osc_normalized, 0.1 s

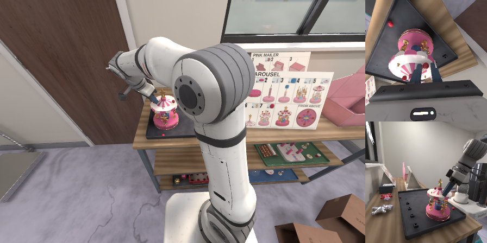R 526 276 156, 34 -28 -90, 64 77 0, 23. Base. Camera 5 147 518, 71 -3 -71, -4 -100 0

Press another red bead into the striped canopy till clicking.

[-0.014, 0.026, 0.074, 0.000, 0.000, 0.000, 0.46, 0.000, 0.000, 0.000]
